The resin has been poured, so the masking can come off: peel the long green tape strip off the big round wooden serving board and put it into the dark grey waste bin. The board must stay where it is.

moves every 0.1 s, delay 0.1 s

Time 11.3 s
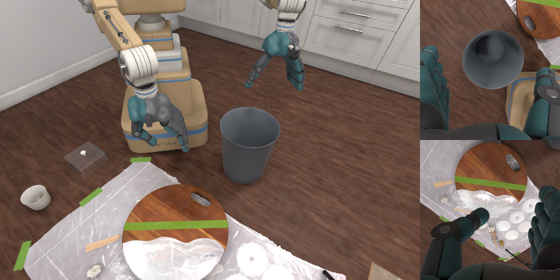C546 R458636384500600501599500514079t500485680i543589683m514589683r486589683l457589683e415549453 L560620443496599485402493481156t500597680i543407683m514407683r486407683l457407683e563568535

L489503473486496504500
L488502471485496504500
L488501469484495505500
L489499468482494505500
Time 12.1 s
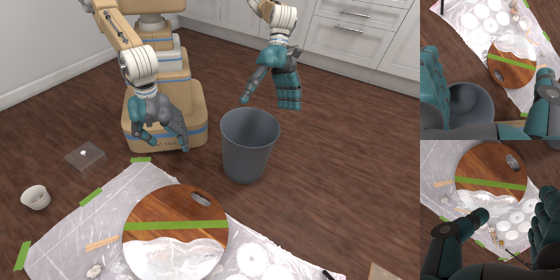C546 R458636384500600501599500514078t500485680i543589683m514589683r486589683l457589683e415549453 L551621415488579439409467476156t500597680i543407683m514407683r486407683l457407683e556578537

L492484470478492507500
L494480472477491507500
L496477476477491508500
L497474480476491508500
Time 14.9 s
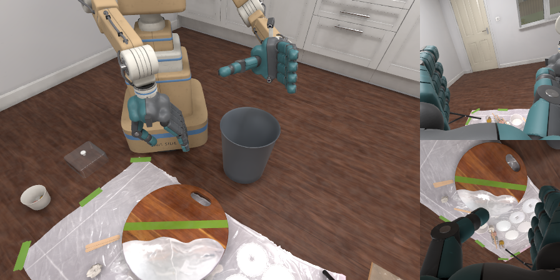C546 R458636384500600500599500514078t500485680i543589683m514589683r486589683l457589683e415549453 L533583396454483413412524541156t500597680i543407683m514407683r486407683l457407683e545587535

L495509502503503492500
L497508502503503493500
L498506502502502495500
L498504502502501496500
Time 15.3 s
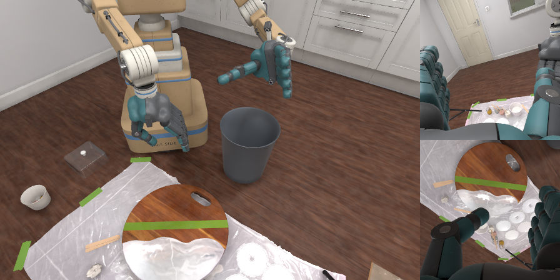C546 R458636384500600500599500514078t500485680i543589683m514589683r486589683l457589683e415549453 L532588396449492414417532547156t500597680i543407683m514407683r486407683l457407683e547586534

L498502501
L499499501501501499500
hold
hold
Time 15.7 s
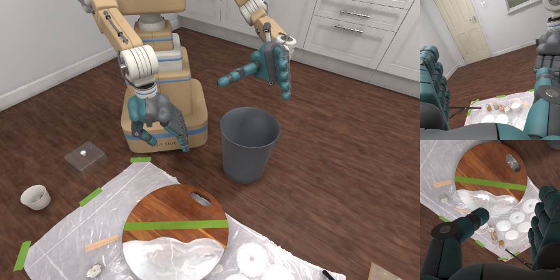C546 R458636384500600501599500514078t500485680i543589683m514589683r486589683l457589683e415549453 L531589396448495415419533548156t500597680i543407683m514407683r486407683l457407683e547585534

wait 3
L499496502
L498496502
hold
hold
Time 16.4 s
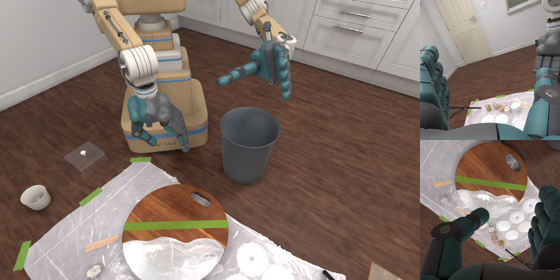C546 R458636384500600501599500514078t500485680i543589683m514589683r486589683l457589683e415549453 L531589397448495415419533548156t500597680i543407683m514407683r486407683l457407683e548585534

hold
R497498505e499503502 L499499501
R497502506e499510501 L499503501
R497508506e499514500 L500508501e499509495
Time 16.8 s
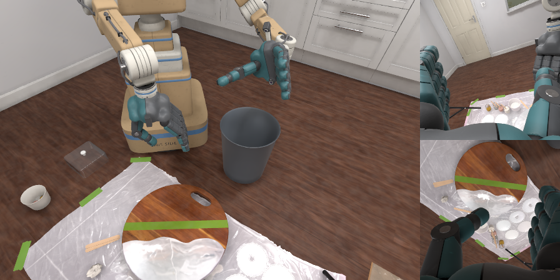C546 R458636384500600500599500514079t500485680i543589683m514589683r486589683l457589683e415550453 L531589397448495415419533548156t500597680i543407683m514407683r486407683l457407683e548585534

R498511504e500518499 L500512500e500514495
R498516504e500524499 L499516500e500518495
R498520503e500527498 L499520501e501521496
R498523503e500527497 L499523501e500522496
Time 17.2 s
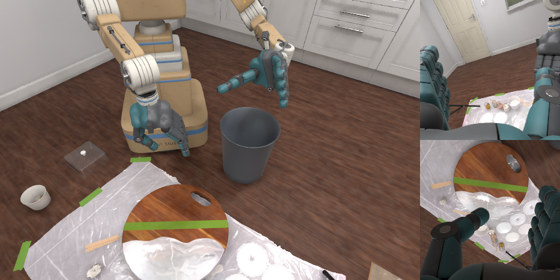C546 R458644385500600500599499514079t500485680i543589683m514589683r486589683l457589683e414562454 L531597396448496415419533548156t500597680i543407683m514407683r486407683l457407683e548591534

R498527503e501524496 L499526501500500500500e499523495
R499523503e501524496 L499522501e500522495
R499519503e501525497 L499519501e502521496
R499517502e500525497 L499518501e502520496
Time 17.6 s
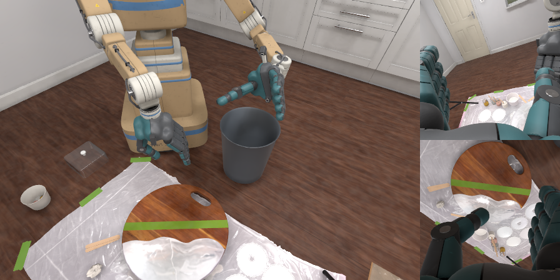C546 R458656385501600500599499514078t500485680i543589683m514589683r486589683l457589683e413580455 L531610397448496415419533548156t500597680i543407683m514407683r486407683l457407683e549603534

R498519502e500524496 L499519501e501521496
R499520502e501523496 L499519501e501520496
R499518502e501523496 L500518501e502520496
R499517502e501524496 L500517501e503519496
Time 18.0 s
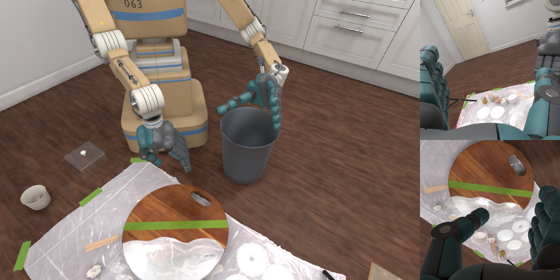C546 R458665385501600501599499514078t500485680i543589683m514589683r486589683l457589683e413591455 L531618397447496415419533548156t500597680i543407683m514407683r486407683l457407683e550609534

R498518502e501524496 L499518501e502520496
R498519502e501523495 L499518501e502520496
R499517501e501523495 L499517501500500500500e503519496
R499518501e501523495 L499518501e503520496
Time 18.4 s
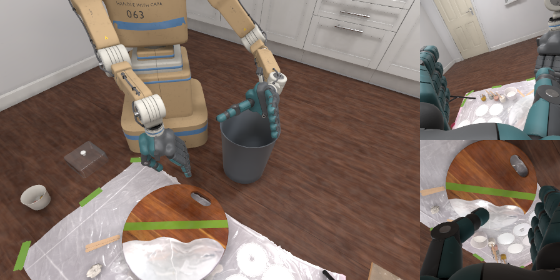C546 R458674385501600501599499514078t500485680i543589683m514589683r486589683l457589683e413604455 L531627397447496415419533548156t500597680i543407683m514407683r486407683l457407683e552617535

R499518502e501523495 L499517500e503520496
R499519502e501523495 L500518500e502520496
R500517501500500500500e501522495 L500517501e503519496
R499517501e501523495 L499517501e503519497
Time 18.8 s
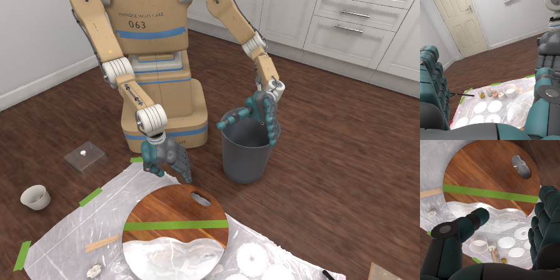C546 R458683386500600501599499514078t500485680i543589683m514589683r486589683l457589683e413616455 L531636397448496415419533549156t500597680i543407683m514407683r486407683l457407683e554625535

R499517501e501524495 L499516501e503519497
R499518501e501524496 L500518501e503519496
R500518501e501524496 L500518501e503519496
R500517500e501524496 L499517500e503519496
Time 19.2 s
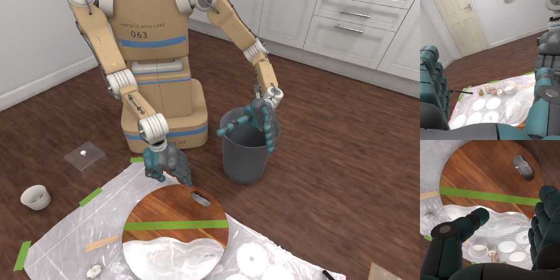C546 R458691386501600501599499514078t500485680i543589683m514589683r486589683l457589683e413629455 L531645397447496415419533549156t500597680i543407683m514407683r486407683l457407683e557632535

R499518500e501525496 L499517500e503519496
R499518500e501525496 L500517501e503519496
R499516501e501525496 L500515501e504517497
R500511500e502524496 L499511501e506515497
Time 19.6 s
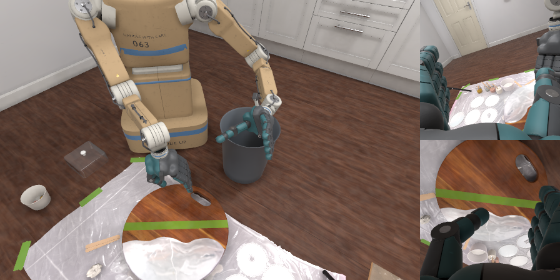C546 R458701385501600501599499515078t500485680i543589683m514589683r486589683l457589683e413644455 L531654397447496415419533549156t500597680i543407683m514407683r486407683l457407683e561640535

R500507500499500500500e502518496 L499506501499500500500e505512497
R500502500e501509497 L500502501e501509497
R500498499 L500498501
R500498500
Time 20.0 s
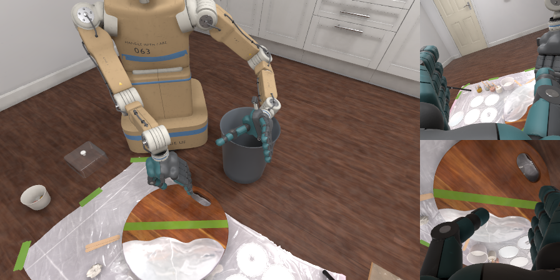C546 R458703385501600500599499515078t500485680i543589683m514589683r486589683l457589683e414650455 L531656397447495415419533548156t500597680i543407683m514407683r486407683l457407683e563642534

L500499501
hold
hold
R496502500500500499500
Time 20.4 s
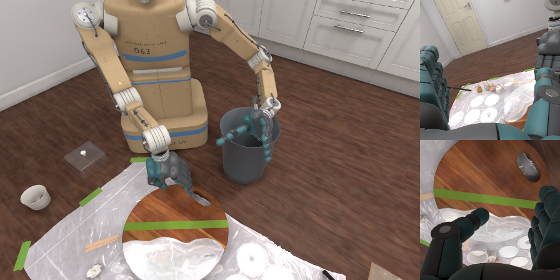C546 R458702385501600500599499515078t500485680i543589683m514589683r486589683l457589683e414649454 L531656396447495415419533548156t500597680i543407683m514407683r486407683l457407683e563642534

R493505499500500498500
R487510496500500496500
R482513493500499494500
R474517490500499492500
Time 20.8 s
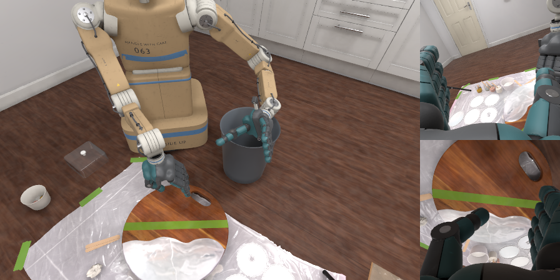C546 R454706383505600500599495515079t500485680i543589683m514589683r486589683l457589683e411651454 L531656397447495415419533548156t500597680i543407683m514407683r486407683l457407683e563642534

R468519488499500490500
R463522488499500488500
R460524487498500487500
R459525488496501488500
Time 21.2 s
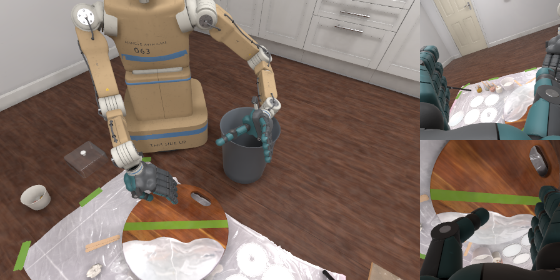C546 R440716378521598499597480515078t500485680i543589683m514589683r486589683l457589683e395657454 L531656397447495415419533548156t500597680i543407683m514407683r486407683l457407683e563642534

R459525489496502488500
R460527491495503488500
R460531493494505489500
R461533495493506490500
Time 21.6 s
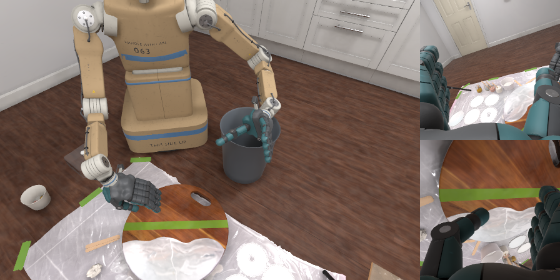C546 R423728373538592492592464513078t500485680i543589683m514589683r486589683l457589683e375661456 L531656397447495415419533548156t500597680i543407683m514407683r486407683l457407683e563642534

R462531494492507491500
R463529495492508493500
R465526497492509494500
R471521499493508496500
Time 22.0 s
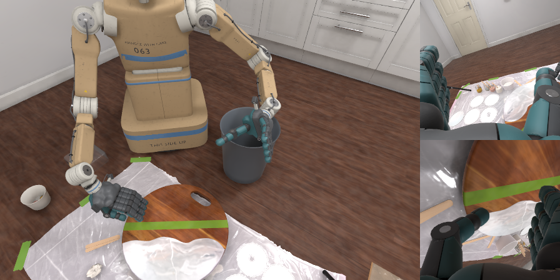C546 R407741370547585478588453507078t500485680i543589683m514589683r486589683l457589683e361663462 L531656397447495415419533548156t500597680i543407683m514407683r486407683l457407683e563642534

R476517500495507497500
R484511500496505498500
R490506500497503499500
R496502501
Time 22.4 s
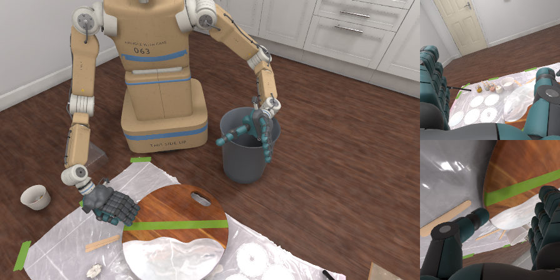C546 R397748369549581468586449503078t500485680i543589683m514589683r486589683l457589683e355664467 L531656397447495415419533548156t500597680i543407683m514407683r486407683l457407683e563642534

hold
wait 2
R500498500
R500499500
R500505499500501500500
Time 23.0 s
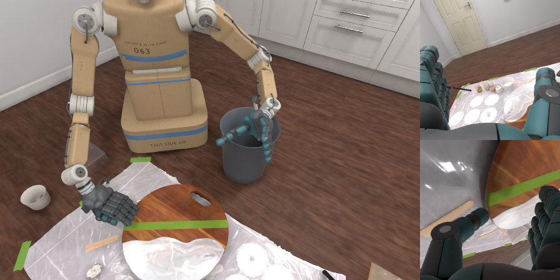C546 R396749369548581467586450502078t500485680i543589683m514589683r486589683l457589683e355664468 L531656396447495415419533548156t500597680i543407683m514407683r486407683l457407683e563642534

R502512498
R504516499
R506517500
R508516501
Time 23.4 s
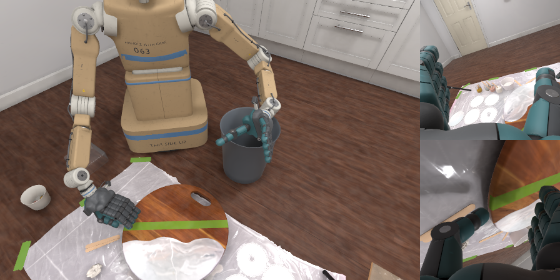C546 R397754368548581467586449502078t500485680i543589683m514589683r486589683l457589683e358663464 L531656396447495415419533548156t500597680i543407683m514407683r486407683l457407683e563642534

R509512501
R508507501
R508503500
R507500501
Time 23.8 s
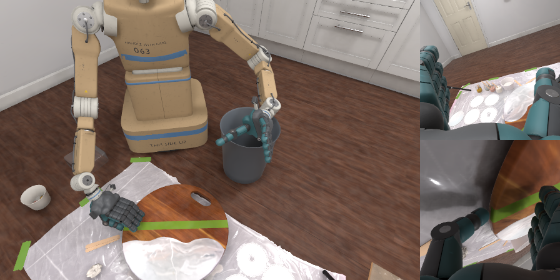C546 R401761368548581466586450502078t500485680i543589683m514589683r486589683l457589683e363662460 L531656396447495415419533548156t500597680i543407683m514407683r486407683l457407683e563642534

R505498501
R504495501t500502499
R503492501t500504499
R503489501t500505499
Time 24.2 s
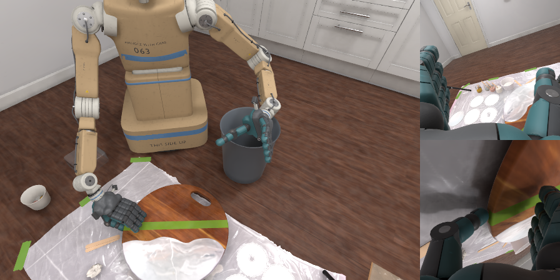C546 R402761368547581466587450502080t500484681i543589683m514589683r486589683l457589683e364662460 L531656396447495415419533548156t500597680i543407683m514407683r486407683l457407683e563642534

R503487501t500507498
R503485500t500509498
R503483499t500510497
R505483500500500497500t500510496
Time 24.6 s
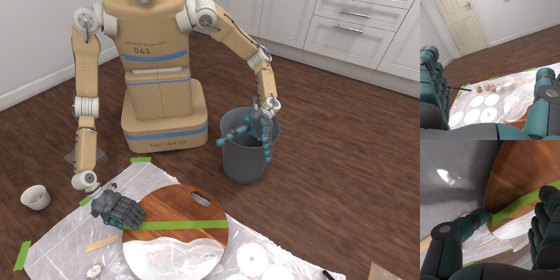C546 R402757368547582467587450502079t500485681i543589683m514589683r486589683l457589683e362664463 L531656397447495415419533548156t500597680i543407683m514407683r486407683l457407683e563642534

R506485501500500494500
R508486501500500492500t500506497
R507487500500500493500t500501499
R504490501500499493500t500496501
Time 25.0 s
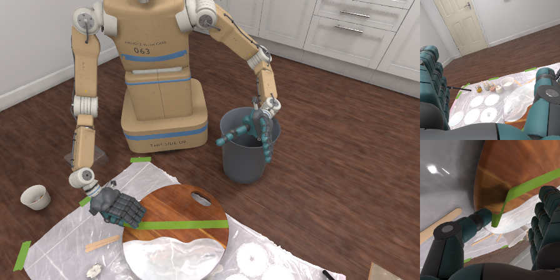C546 R405751368553578466583445501072t500491678i543589683m514589683r486589683l457589683e360664465 L531656397447495415419533548156t500597680i543407683m514407683r486407683l457407683e563642534

R505491501500499493500t500494502
R507492501500500493500
R509493501500500494500
R508495500500500495500
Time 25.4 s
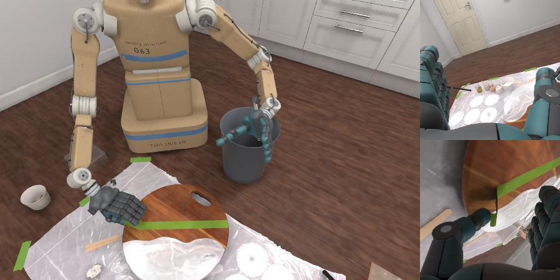C546 R407748368560573467577436502076t500488679i543589683m514589683r486589683l457589683e359664465 L531656396447495415419533548156t500597680i543407683m514407683r486407683l457407683e563642534

R508497500
R506500501500500499500
R505502501
R504503501
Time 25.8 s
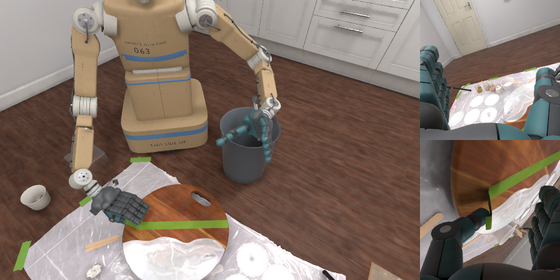C546 R411748368564570467574433502077t500486680i543589683m514589683r486589683l457589683e360663464 L531656396447495415419533548156t500597680i543407683m514407683r486407683l457407683e563642534

R504503500
R502502501
R501499501
hold
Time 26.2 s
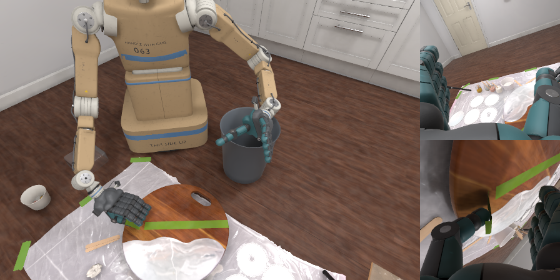C546 R412750368564570467574433502077t500486680i543589683m514589683r486589683l457589683e362663463 L531656396447495415419533548156t500597680i543407683m514407683r486407683l457407683e563642534

hold
hold
hold
R500497501
R500496501
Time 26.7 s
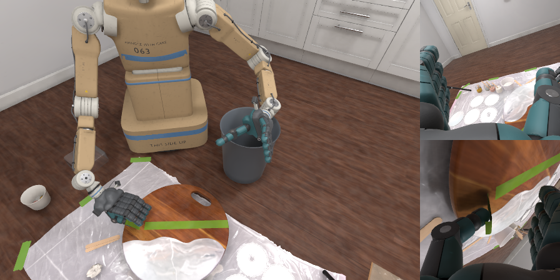C546 R412750368564570467574433502077t500486680i543589683m514589683r486589683l457589683e362663463 L531656397447495415419533548156t500597680i543407683m514407683r486407683l457407683e563642534

R500496501
hold
hold
Ri500498500m500498500r500498500l500498500
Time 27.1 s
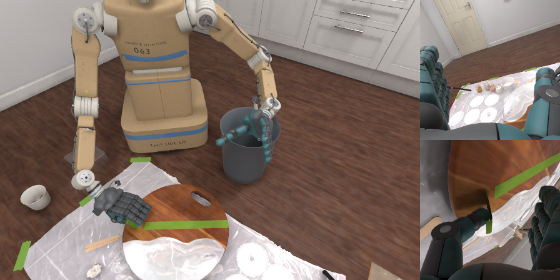C546 R412749369564570467574433502077t500486680i543589683m514589683r486589683l457589683e362663463 L531656397447495415419533548156t500597680i543407683m514407683r486407683l457407683e563642534

Ri500492502m500492502r500492502l500492502
Ri500485504m500485504r500485504l500485504
Ri500485504m500485504r500485504l500485504
Ri500485503m500485503r500485503l500485503
Ri500485502m500485502r500485502l500485502
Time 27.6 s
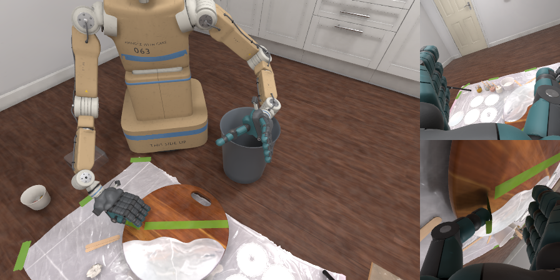C546 R412749369564570467574433502064t500486680i543577687m514577687r486577687l457577687e362663463 L531656397447495415419533548156t500597680i543407683m514407683r486407683l457407683e563642534

Ri500485502m500485502r500485502l500485502
Ri500485501m500485501r500485501l500485501
Ri500485501m500485501r500485501l500485501
Ri500485500m500485500r500485500l500485500
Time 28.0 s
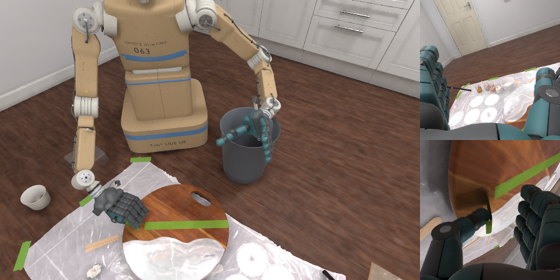C546 R412749369564570467574433502047t500486680i543559689m514559689r486559689l457559689e362663463 L531656397447495415419533548156t500597680i543407683m514407683r486407683l457407683e563642534

Ri500485499m500485499r500485499l500485499
Ri500485499m500485499r500485499l500485499
Ri500502498m500502498r500502498l500502498
Ri500485498m500485498r500485498l500485498
